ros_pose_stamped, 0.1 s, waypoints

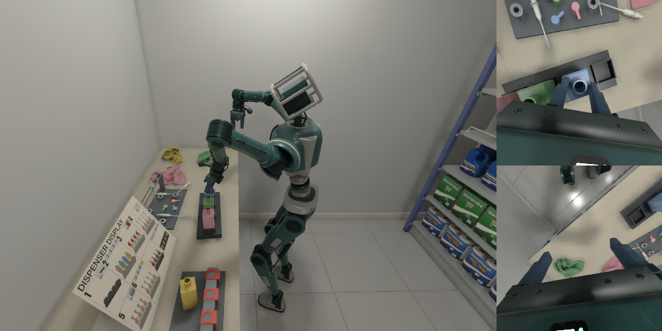R 401 -113 358, 0 0 -100, 0 100 0, 110. L 401 241 152, 38 -1 -93, 0 -100 0, 38. Base. Camera -160 1105 883, 32 -80 -50, -92 -39 4
right_pose: {position: {x: 0.4010, y: -0.1134, z: 0.3580}, orientation: {x: -0.002, y: -1.000, z: 0.000, w: 0.000}}
right_gripper: {position: 0.1100}
left_pose: {position: {x: 0.4008, y: 0.2414, z: 0.1516}, orientation: {x: 0.981, y: -0.002, z: 0.193, w: 0.003}}
left_gripper: {position: 0.0379}
base: {forward: 0.0000, left: 0.0000, turn_left: 0.000}

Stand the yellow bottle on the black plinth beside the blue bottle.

right_pose: {position: {x: 0.4010, y: -0.1134, z: 0.3585}, orientation: {x: -0.002, y: -1.000, z: 0.000, w: 0.000}}
left_pose: {position: {x: 0.4004, y: 0.2407, z: 0.1515}, orientation: {x: 0.982, y: -0.001, z: 0.190, w: 0.001}}
base: {forward: 0.0006, left: -0.0003, turn_left: 0.000}
